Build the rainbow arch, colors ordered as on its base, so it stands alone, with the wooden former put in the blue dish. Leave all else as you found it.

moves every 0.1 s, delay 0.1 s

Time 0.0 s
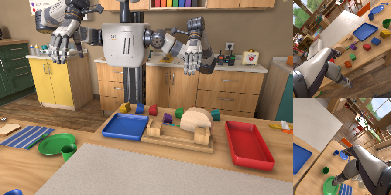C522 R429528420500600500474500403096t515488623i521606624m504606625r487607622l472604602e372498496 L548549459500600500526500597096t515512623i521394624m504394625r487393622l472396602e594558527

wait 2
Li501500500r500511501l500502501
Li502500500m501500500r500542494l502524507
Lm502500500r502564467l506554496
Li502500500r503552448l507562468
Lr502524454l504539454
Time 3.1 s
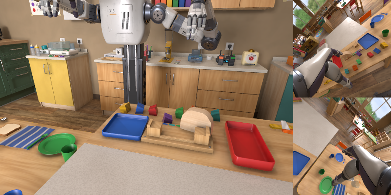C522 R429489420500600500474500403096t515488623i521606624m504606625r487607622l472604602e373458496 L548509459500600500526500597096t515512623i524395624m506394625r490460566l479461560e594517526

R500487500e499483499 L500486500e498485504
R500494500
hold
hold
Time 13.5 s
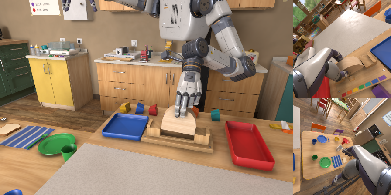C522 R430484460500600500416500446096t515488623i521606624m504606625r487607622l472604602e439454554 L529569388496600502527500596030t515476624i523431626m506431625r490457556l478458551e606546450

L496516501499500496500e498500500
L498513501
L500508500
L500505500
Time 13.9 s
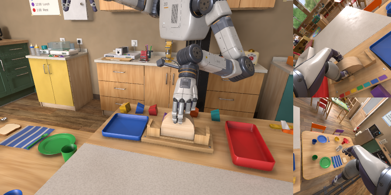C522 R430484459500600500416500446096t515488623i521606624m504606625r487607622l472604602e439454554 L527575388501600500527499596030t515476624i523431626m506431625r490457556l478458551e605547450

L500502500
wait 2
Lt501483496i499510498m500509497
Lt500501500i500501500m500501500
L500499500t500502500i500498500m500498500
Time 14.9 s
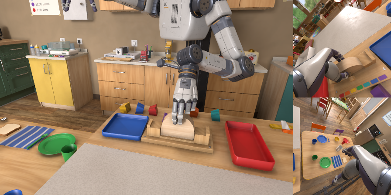C522 R430484460500600500416500446096t515488623i521606624m504606625r487607622l472604602e439454554 L527573388500600501527499596053t515487624i523420626m506419626r490458557l478459552e605547450

L496470510500500501500t500511500i500489500m500490500r500501503l501502506
L491476526500499503500i500497500r500499505
L485487541501498504500r500501505l500501504
L482498552501497505500r500501505
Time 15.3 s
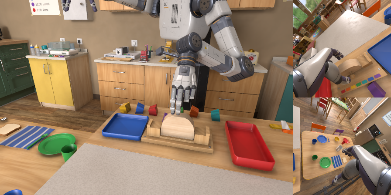C522 R430484459500600500416500446096t515488623i521606624m504606625r487607622l472604602e439454554 L525564396497600501525500597074t515498624i523409625m506409626r490459563l478461558e603548451

L481503554501497505500e493514525
L482508554501497505500e495514527
L483511552502498505500
L483516552502498505500
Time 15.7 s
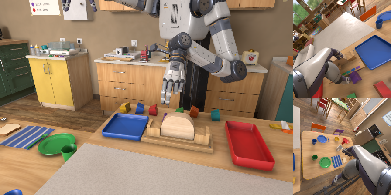C522 R430484460500600500416500446096t515488623i521606624m504606625r487607622l472604602e439454554 L518566416491600501522501598074t515498624i523409625m506409626r490460566l478461559e601553461

L483518551502498505500
L483521548501498504500
L485522542501498504500
L488523532e502503523
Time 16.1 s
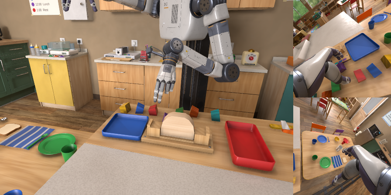C522 R430484460500600500416500446096t515488623i521606624m504606625r487607622l472604602e439454554 L512572433486599503519500598074t515498624i523409625m506409626r490460566l478461559e600556471

L492520521501499502500e503501515
L496515510
L498510504
hold
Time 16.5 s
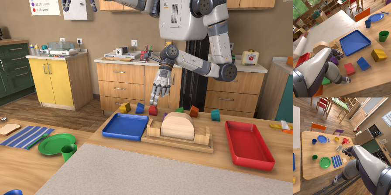C522 R430484460500600500416500446096t515488623i521606624m504606625r487607622l472604602e439454554 L509580440483599503518500598074t515498624i523409625m506409626r490460566l478461559e600557478

hold
hold
L499511500t500495500i500505500m500505500
L498521500
L497528501i500505500
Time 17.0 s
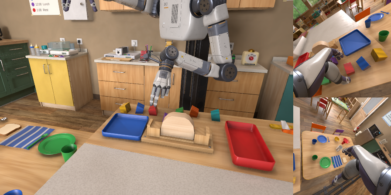C522 R430484460500600500416500446096t515488623i521606624m504606625r487607622l472604602e439454554 L509582440483599503518500598070t515496624i523411625m506411626r490460566l478461559e601557479

L497525501t500496500i500505500m500505500
L498520501t500496500
L499513500t500496500i500503500
Lt500496500i500502500m500502499
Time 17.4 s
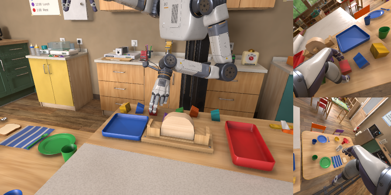C522 R430484460500600500416500446096t515488623i521606624m504606625r487607622l472604602e439454554 L508590441484599503518500598060t515492624i523416625m506416626r490460566l478461559e602557481

L500503500t500487499i500507500m500507499r500500498l501499498
Lt500496500i500502500m500503500r500500499l501500500
L500500500t500502500i500499500m500499500r500500501
Lr500500501
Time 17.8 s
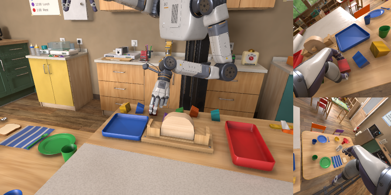C522 R430484460500600500416500446096t515488623i521606624m504606625r487607622l472604602e439454554 L508592441483599503518500598047t515483624i523421625m506421625r490460565l479461558e602557481

Ll500500501
Lt500494500i500506500m500506500
Lt500487500i500512500m500512500
Li500512500
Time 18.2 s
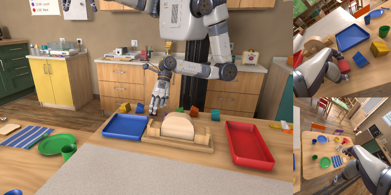C522 R430484460500600500416500446096t515488623i521606624m504606625r487607622l472604602e439454554 L508592441483599503518500598049t515485624i523421625m506421625r490460566l479461560e602557481

Lt500489500i500512500m500512500
Lt500495499i500501499m500501499l500500499
Lt501487497i499503498m500503498r500500497l500500498
L500499500t502480495i499505498m500505497l501500497
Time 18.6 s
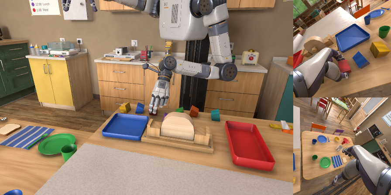C522 R430484460500600500416500446096t515488623i521606624m504606625r487607622l472604602e439454554 L508592441483599503518500598040t515482625i524427626m506427626r490460566l479461559e602557481

L500491500t501483496i499507499r500500497e500500496
L501480499t501483496i499511498m500510497r500500497l501499497e499500494
L506469491i499511498r500500497e501499488
L512463481r500500497l500500498
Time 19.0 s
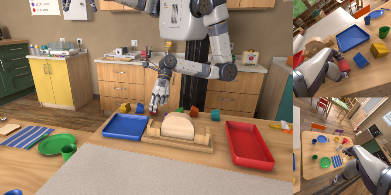C522 R430484460500600500416500446096t515488623i521606624m504606625r487607622l472604602e439454554 L508587440483599503518500598039t515480624i524426625m506426625r490460562l479460556e601557479

L520462469500501500500r500500497l500500498
L525465462500502500500
L528468458r500499497l500499498
L529470456500502500500e521484470
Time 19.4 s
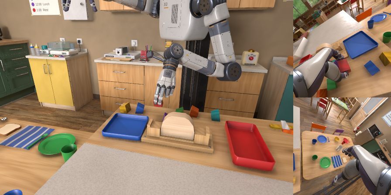C522 R430484460500600500416500446096t515488623i521606624m504606625r487607622l472604602e439454554 L516574429483599504520500598039t515480624i524426625m506426625r491460559l479460553e606554470

L530473455500502500500e522482471
L531477454r499499499l500499499e524480473
L531482452499502500500e523481479
L532487452
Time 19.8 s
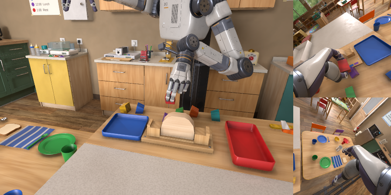C522 R430484460500600500416500446096t515488623i521606624m504606625r487607622l472604602e439454554 L525565414483598504522500598039t515480624i524426625m506426625r490459557l479459552e612549462

L533493450499502500500r500499499l500499499
L533500451500502500500
L530511454
L526520461500501500500
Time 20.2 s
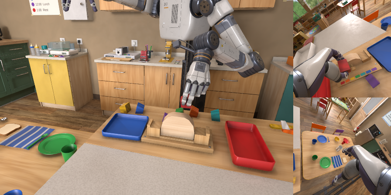C522 R430484460500600500416500446096t515488623i521606624m504606625r487607622l472604602e439454554 L539562393483598504525500597039t515480624i524426625m506426625r490458556l478458551e621541456

L518526473
L510526485
L503520495
L501513498
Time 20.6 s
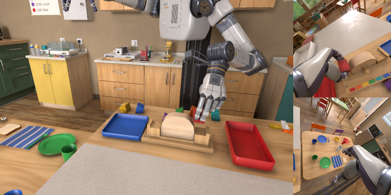C522 R430484459500600500416500446096t515488623i521606624m504606625r487607622l472604602e439454554 L545571384483598505526500597039t515480624i524426625m506426625r490458556l478458551e622541457

hold
L500502500
hold
hold
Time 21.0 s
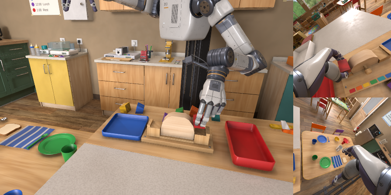C522 R430484460500600500416500446096t515488623i521606624m504606625r487607622l472604602e439454554 L545574383483598504525500597039t515480624i524426625m506426625r490458556l478458551e622541458

L501504499499502500500
L502508498498502500500
L503511498498502500500
L502511499
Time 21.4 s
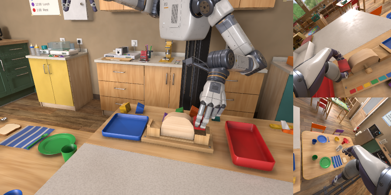C522 R430484460500600500416500446096t515488623i521606624m504606625r487607622l472604602e439454554 L545576383483599503527502596039t515480624i524426625m506426625r490458556l478458551e623541459

L502510499
L501508500
L501505500
hold
